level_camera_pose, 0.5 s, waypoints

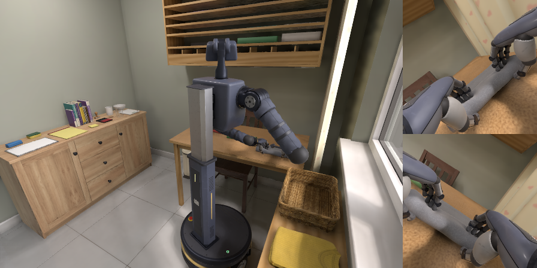R 568 719 1304, 5 89 45, 40 -43 81, 36, tips 15 21 124, 21 72 125, 4 72 125, -13 73 121, -28 75 109. L 456 720 1371, 36 91 22, -67 42 -61, 36, tips 15 -21 124, 21 -72 125, 4 -72 125, -12 -73 122, -27 -75 109. Base. Camera 788, -1 39 92, 100 3 0
R642680576505589545540457581036t500500500i500500500m500500500r500500500l500500500 L614680593536591522433542439036t500500500i500500500m500500500r500500500l500500500 B500500500

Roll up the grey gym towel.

R642680577508586550538451578032t500503500i500496500m500497500r500496500l500497500 L614681593539588527434547441031t500496500i500504500m500504500r500504500l500504500
